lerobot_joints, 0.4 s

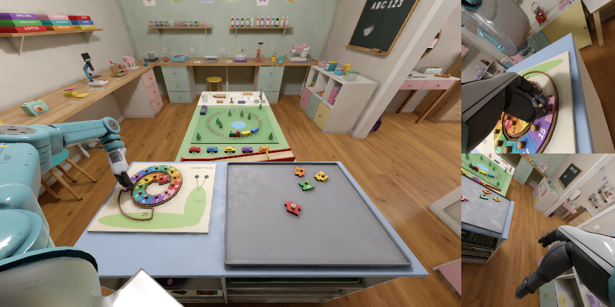R joints 88 122 -43 121 111 -78 8, 311 -481 352, 0 0 -100, 100 0 0, 96, tips 15 -12 123, 21 106 124, 4 106 125. L joints 83 79 -100 51 126 -99 -149, 317 597 36, -1 -2 -100, 42 91 -2, 6, tips 16 -35 124, 25 -56 126, 6 -57 126. Torso joints 227. Base. Head 29 41. Camera 176 42 529, 66 37 -65, 49 -87 0
{"right_j1.pos": 87.6, "right_j2.pos": 121.8, "right_j3.pos": -43.4, "right_j4.pos": 121.5, "right_j5.pos": 111.2, "right_j6.pos": -78.0, "right_j7.pos": 7.9, "right_grip.pos": 100, "right_thumb_x.pos": 15.0, "right_thumb_y.pos": -12.0, "right_thumb_z.pos": 123.1, "right_index_x.pos": 21.2, "right_index_y.pos": 105.6, "right_index_z.pos": 124.2, "right_middle_x.pos": 4.0, "right_middle_y.pos": 106.3, "right_middle_z.pos": 125.3, "left_j1.pos": 83.3, "left_j2.pos": 79.1, "left_j3.pos": -100.0, "left_j4.pos": 51.1, "left_j5.pos": 125.9, "left_j6.pos": -99.0, "left_j7.pos": -148.8, "left_grip.pos": 6, "left_thumb_x.pos": 15.6, "left_thumb_y.pos": -35.1, "left_thumb_z.pos": 124.5, "left_index_x.pos": 24.7, "left_index_y.pos": -55.8, "left_index_z.pos": 125.8, "left_middle_x.pos": 6.2, "left_middle_y.pos": -56.5, "left_middle_z.pos": 125.7, "t1.pos": 227.2, "forward.pos": 0.0, "left.pos": 0.0, "turn_left.pos": 0.0, "pan.pos": 29.5, "tilt.pos": 40.7}

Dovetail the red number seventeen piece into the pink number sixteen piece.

{"right_j1.pos": 87.7, "right_j2.pos": 121.8, "right_j3.pos": -43.4, "right_j4.pos": 121.5, "right_j5.pos": 111.2, "right_j6.pos": -78.0, "right_j7.pos": 7.9, "right_grip.pos": 100, "right_thumb_x.pos": 15.0, "right_thumb_y.pos": -12.0, "right_thumb_z.pos": 123.1, "right_index_x.pos": 21.2, "right_index_y.pos": 105.6, "right_index_z.pos": 124.3, "right_middle_x.pos": 4.0, "right_middle_y.pos": 106.3, "right_middle_z.pos": 125.3, "left_j1.pos": 85.5, "left_j2.pos": 81.0, "left_j3.pos": -98.6, "left_j4.pos": 54.3, "left_j5.pos": 124.1, "left_j6.pos": -100.3, "left_j7.pos": -145.4, "left_grip.pos": 25, "left_thumb_x.pos": 15.5, "left_thumb_y.pos": -27.8, "left_thumb_z.pos": 124.4, "left_index_x.pos": 24.6, "left_index_y.pos": -65.7, "left_index_z.pos": 125.8, "left_middle_x.pos": 6.3, "left_middle_y.pos": -66.5, "left_middle_z.pos": 125.7, "t1.pos": 227.2, "forward.pos": 0.1, "left.pos": -0.2, "turn_left.pos": 0.0, "pan.pos": 29.4, "tilt.pos": 40.7}
